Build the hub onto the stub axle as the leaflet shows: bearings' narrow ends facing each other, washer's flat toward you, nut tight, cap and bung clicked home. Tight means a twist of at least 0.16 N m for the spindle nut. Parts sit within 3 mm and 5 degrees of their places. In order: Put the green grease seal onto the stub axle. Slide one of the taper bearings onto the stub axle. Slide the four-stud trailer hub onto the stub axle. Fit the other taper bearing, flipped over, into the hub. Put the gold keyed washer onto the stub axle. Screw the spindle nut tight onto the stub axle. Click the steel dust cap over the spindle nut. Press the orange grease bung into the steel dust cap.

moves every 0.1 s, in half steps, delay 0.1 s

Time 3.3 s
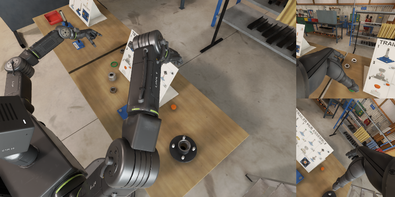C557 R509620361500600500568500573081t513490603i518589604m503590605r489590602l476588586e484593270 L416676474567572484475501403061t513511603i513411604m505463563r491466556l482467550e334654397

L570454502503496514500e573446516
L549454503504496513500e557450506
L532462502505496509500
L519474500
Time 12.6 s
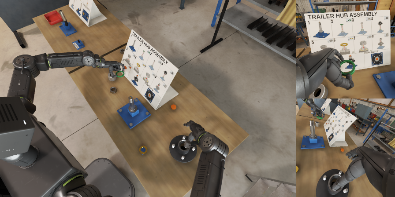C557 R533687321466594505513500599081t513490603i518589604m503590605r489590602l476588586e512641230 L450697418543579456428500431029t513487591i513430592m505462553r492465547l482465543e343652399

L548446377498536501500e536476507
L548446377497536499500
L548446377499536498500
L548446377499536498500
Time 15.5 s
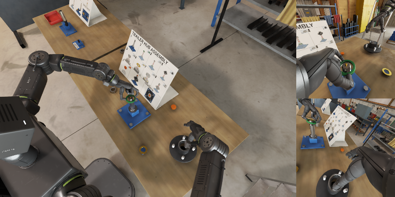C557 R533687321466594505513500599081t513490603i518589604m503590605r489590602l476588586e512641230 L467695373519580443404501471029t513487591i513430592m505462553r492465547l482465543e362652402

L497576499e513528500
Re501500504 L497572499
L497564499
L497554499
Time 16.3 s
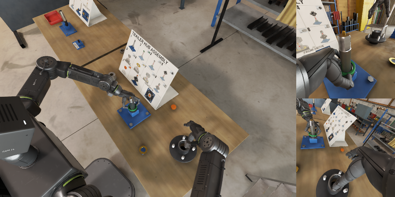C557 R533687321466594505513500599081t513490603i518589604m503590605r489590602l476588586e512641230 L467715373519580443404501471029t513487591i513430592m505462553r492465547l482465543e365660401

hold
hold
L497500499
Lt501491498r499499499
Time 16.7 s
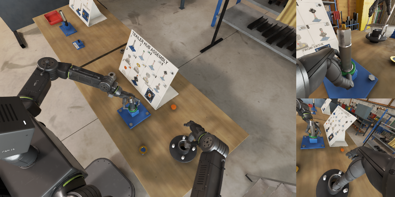C557 R533687321466594505513500599081t513490603i518589604m503590605r489590602l476588586e512641230 L467716373519580443404502471029t513487591i513430592m505462553r492464547l482465542e365660401

hold
Lt501495499i501507498
L497502499t500499500i500500501r501501501
Lt499501500i500499501
Lt499501501i500498503
Lt500502501i500497504
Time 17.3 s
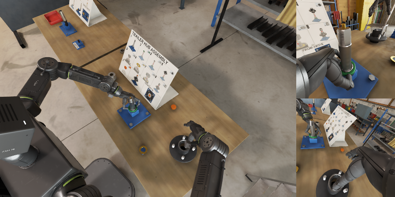C557 R533687321466594505513500599081t513490603i518589604m503590605r489590602l476588586e512641230 L467716373519580443404502471031t512489591i514429592m505462553r492465547l482465542e365660401

Lt501503502i500497505
Lt501508508i500493509m500501503r500500502l501502502
Lt500508508i499495506m500502506r499501505l500502505
L496486506i499498502m500502506l500501503
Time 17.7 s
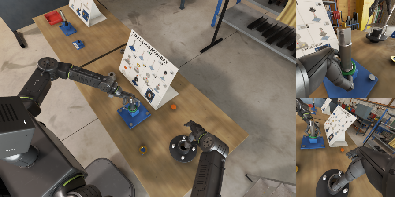C557 R533687321466594505513500599081t513490603i518589604m503590605r489590602l476588586e512641230 L467717373519580443404501471039t513494596i513422601m505463554r492465549l482466543e365661401

L492468520t500503502m500500506l500500502
L481450538500496500500t500501500r500500502l500500503
L468444555500486500500m500499503r500500502
L450450571500474500500
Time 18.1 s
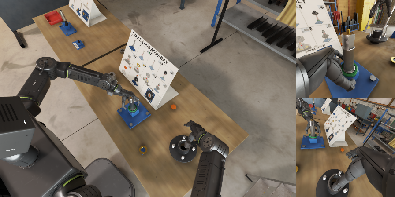C557 R533687321466594505513500599081t513490603i518589604m503590605r489590602l476588586e512641230 L465712377519580443405501469043t513498600i512422601m505463561r492466553l482467548e361659402

L432466586498460501500m500500501r500500502
L416484595498452501500l501500501
L406500599498446501500
L403508600498446501500e404490477
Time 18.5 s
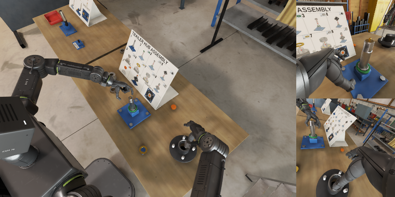C557 R533687321466594505513500599081t513490603i518589604m503590605r489590602l476588586e512641230 L455706392532579448414501449043t513499600i512422601m505463562r492466555l482467549e345655400

L402514598498446501500
L404518593498448501500
L411522587500450500500
L427532571500454500500
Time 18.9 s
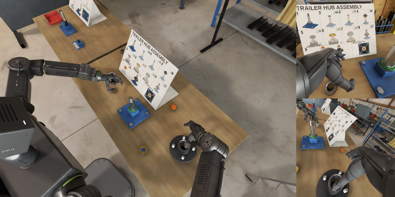C557 R533687321466594505513500599081t513490603i518589604m503590605r489590602l476588586e512641230 L439709408546579459434500425043t513499600i512422601m505463562r492466555l482467550e331655395

L449544549500460500500
L471542527500470500500
L487528511
L495512504
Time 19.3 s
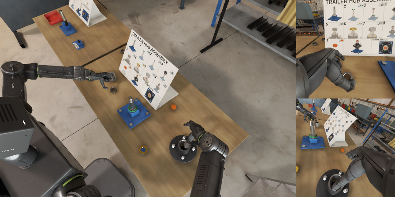C557 R533687321466594505513500599081t513490603i518589604m503590605r489590602l476588586e512641230 L431715417554579470451500413043t513499600i512422601m505463562r492466555l482467550e326658393

hold
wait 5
L499498496
hold
hold
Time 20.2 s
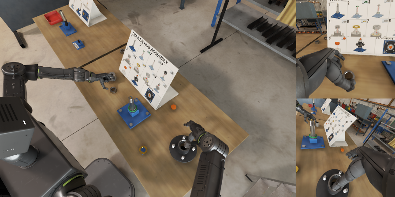C557 R533687321466594505513500599081t513490603i518589604m503590605r489590602l476588586e512641230 L431716417554579471453500412043t513499600i512422601m505463562r492466555l482467550e326658393

L499500498
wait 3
Lt500502501i500498501
Lt501504503i500495503
Lt502509504i500491503
Lt501509503i501494503
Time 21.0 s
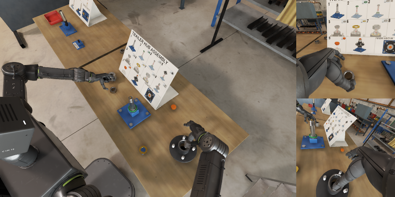C557 R533687321466594505513500599081t513490603i518589604m503590605r489590602l476588586e512641230 L431716417554579471453500412047t513500601i512420602m505463562r492466555l482467550e327659393

Lt501506501i501495500
Lt499503500
hold
hold
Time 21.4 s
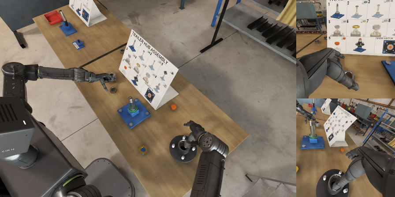C557 R533687321466594505513500599081t513490603i518589604m503590605r489590602l476588586e512641230 L431716417554579471453500412060t513510603i513412604m505463562r492466555l482467550e327659393

hold
Lt500501500
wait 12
L499502498t500497501i500501501
L499520498t500492502i500511502
L499540498t500488501
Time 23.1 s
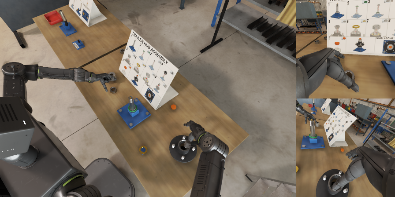C557 R533687321466594505513500599081t513490603i518589604m503590605r489590602l476588586e512641230 L431717417554579471453500412060t513510604i513412604m505463562r492466555l482467550e327659393

L499552496t499492501i499507501
L497554497i499503500
L499546498t500501500i499500500
L497536499t500496500i500506500
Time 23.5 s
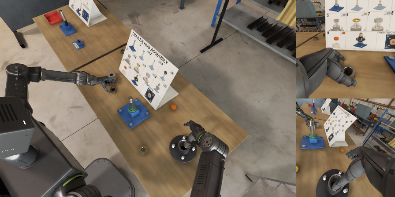C557 R533687321466594505513500599081t513490603i518589604m503590605r489590602l476588586e512641230 L431726417554579471453500412045t512500605i512422606m505463562r492466555l482467550e329662394

L497522499t500500499i500501500
Lt500499500i501502500
L499502498t501491500i501509500m500500498r500500499l500500499
Lt500498500i500501500m500501500r500501500l500500501
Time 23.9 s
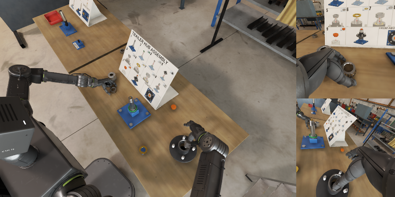C557 R533687321466594505513500599081t513490603i518589604m503590605r489590602l476588586e512641230 L431729417554579471453500412041t513498605i513426606m505463562r492466555l482467550e329664394

L499500498t500493500i500505500m500500499r500500499l500500499
Lt500504500i500493500m500500501r500500501l500500501
Lt500498500i500503500
Lt500498500
Lt500498499i500502499
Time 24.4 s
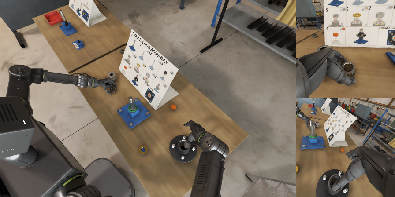C557 R533687321466594505513500599081t513490603i518589604m503590605r489590602l476588586e512641230 L431729417554579471453500412036t513494605i513428606m505463562r492466556l482467550e329664394

Lt500497500i500503500
Lt500496500i500504500
Lt500496500
Lt500496500i500505500
Lt500496500i500505500
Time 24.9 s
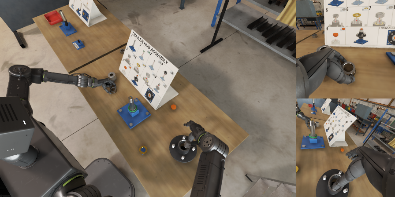C557 R533687321466594505513500599081t513490603i518589604m503590605r489590602l476588586e512641230 L431729417554579471453500412028t513489605i513434606m505463562r492466556l482467550e329664394

Lt500496500i500501500
Li500504499
Lt500491499i501510498m500500498r500500498l500500498
Lt500486498i501516497m500500497
L499490498t501485497r500500497l501500498
L499474498t501484497i502516497m500500497l501499498
L503454495500502500500t501484497m500500497r500500498e496476501
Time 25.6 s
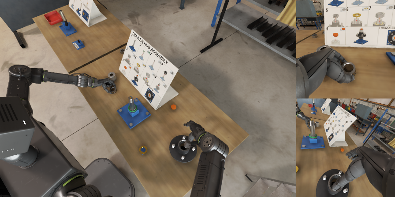C557 R533687321466594505513500599081t513490603i518589604m503590605r489590602l476588586e512641230 L431728417554579471453500412025t513487605i512436605m505463559r492466553l482467548e329663394

L510436486500508500500i502516497r500500498l500500498e497464503
L525424473500518500500m500500497r500500498l500500498
L540418455500528500500
L553414438500536500500m500500498r500500498l500500498
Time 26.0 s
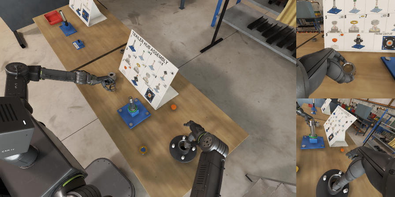C557 R533687321466594505513500599081t513490603i518589604m503590605r489590602l476588586e512641230 L434718414552579468448500415025t513487604i513436605m505463556r492466551l482466546e329658394

L562412427500540500500m500500498r500500498
L568412420500542500500
L572412417499542498500m500499498r500499498l500499498
L572414417499542498500
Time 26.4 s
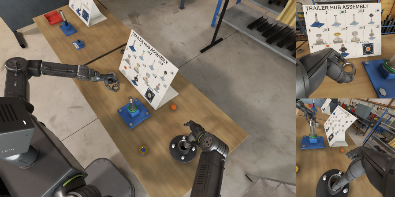C557 R533687321466594505513500599081t513490603i518589604m503590605r489590602l476588586e512641230 L442706404545579459433500426025t513487604i513436605m505463554r492466549l482466544e334653396

L572414417500542500500e570466519
L572414417500542500500e575466517
L572414417500542500500r500499499l500499500e585464514
L566422421497540499500e583472510
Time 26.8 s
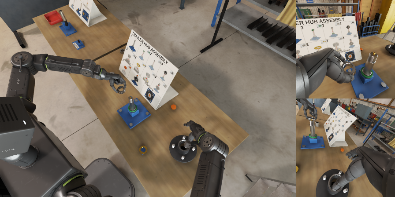C557 R533687321466594505513500599081t513490603i518589604m503590605r489590602l476588586e512641230 L454692390534579449417500444025t513487604i513436605m505462553r492465548l482465543e345648400

L560430427497534499500
L549452439499530498500
L535478454499524498500
L522500472499518498500
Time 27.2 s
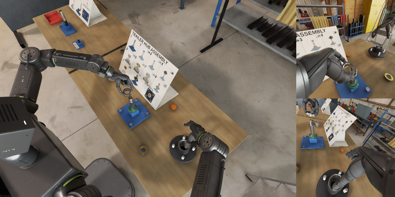C557 R533687321466594505513500599081t513490603i518589604m503590605r489590602l476588586e512641230 L465680378522579443407499463025t513487604i513436605m505462552r492464547l482465543e358643401

hold
hold
hold
hold
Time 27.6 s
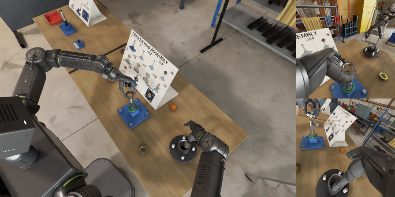C557 R533687321466594505513500599081t513490603i518589604m503590605r489590602l476588586e512641230 L468680374518579441404500471025t513487604i513436605m505462552r492464547l482465543e362645401

hold
hold
L496498501
hold
L496498501
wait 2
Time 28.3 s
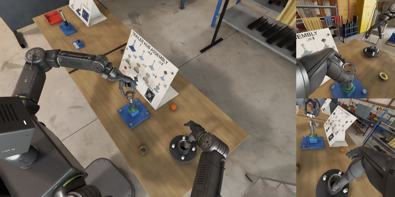C557 R533687321466594505513500599081t513490603i518589604m503590605r489590602l476588586e512641230 L468680375518579441404500471025t513487604i513436605m505462552r492464547l482465543e362645401

L498504501
L499512498
L499522498
L497532499
L497542499
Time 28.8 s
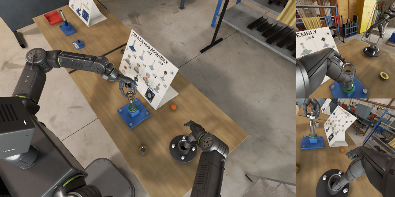C557 R533687321466594505513500599081t513490603i518589604m503590605r489590602l476588586e512641230 L468683375518579441404500471025t513487604i513436605m505462553r492464547l482465543e362646401

L496550499
L497558499
L496566499e511522501
L497570499e511522501
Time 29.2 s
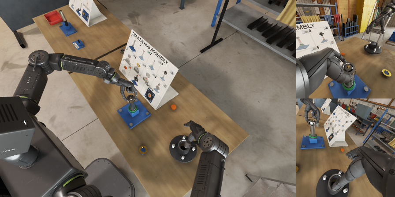C557 R533687321466594505513500599081t513490603i518589604m503590605r489590602l476588586e512641230 L468693374518579441404500471025t513487604i513436605m505462552r492464547l482465543e363650402

L498568501e509526501
L498564501
L497558499
L497550499
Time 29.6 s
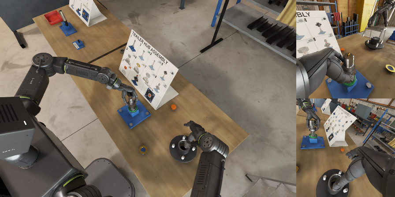C557 R533687320466594505513500599081t513490603i518589604m503590605r489590602l476588586e512641230 L468703375518579441404500471025t513487604i513437605m505462552r492464547l482465543e364653402

L497542499
L498532501
L497524499
hold
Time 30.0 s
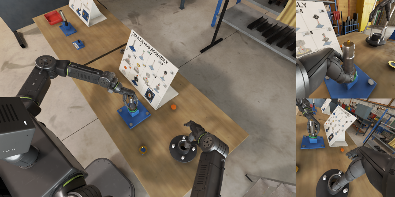C557 R533687321466594505513500599081t513490603i518589604m503590605r489590602l476588586e512641230 L468710375518579441404500471025t513487604i513437605m505462552r492464547l482465543e365658402

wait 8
Lt501492499i501508499
L497500499t499500500i500501500
Lt500501500i500499500
Lt500502500i500498500
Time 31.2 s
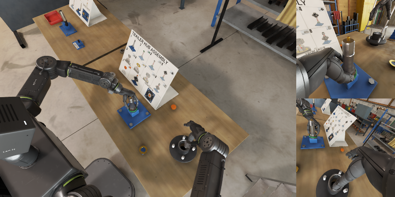C557 R533687321466594505513500599081t513490603i518589604m503590605r489590602l476588586e512641230 L468711375518579441404500471027t512488604i513436606m505462552r492464547l482465543e365658402

Lt500502500i500498500
L496496501t500502500i500498500
L492478513t500507500i500492500m500501504r500500502l500502502
L489456529t500507500i500491500m500500505r500501503l500501502
L484428541m500500505r500502507l501502505
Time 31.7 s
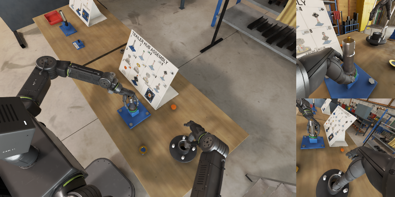C557 R533687321466594505513500599081t513490603i518589604m503590605r489590602l476588586e512641230 L467710376518579441404500470034t512493605i512430606m505463554r492465548l482466544e364658402

L484408546m500500505r500501505l500501502e477468501
L487388536m500500504l500500501
L492376521m500501504r500500502l500500501
L494376508
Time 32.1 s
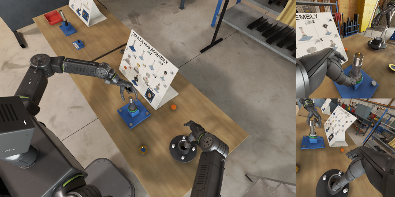C557 R533687321466594505513500599081t513490603i518589604m503590605r489590602l476588586e512641230 L465694383518579441404500470041t512497604i512425606m505463560r492466553l482467546e360652402

L497386503r500500502
L497422499l500500501
L497458499l500500501
Ll501500502
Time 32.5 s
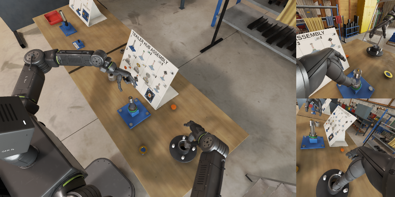C557 R533687320466594505513500599081t513490603i518589604m503590605r489590602l476588586e512641230 L465678383518579441404500470041t512497604i512425606m505464562r492466555l482467548e359646401

hold
Ll500500501
hold
B501500497
B503499488
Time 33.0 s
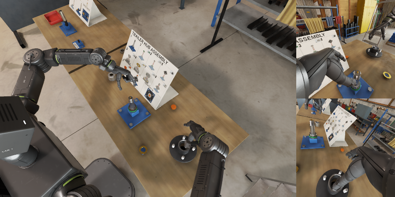C557 R533687321466594505513500599081t513490603i518589604m503590605r489590602l476588586e512641230 L465677383518579441404500471041t512497604i512425606m505464562r492466556l482467550e360646402

B506497474
B509496460
L503500497501500502500 B512495448
B515494438
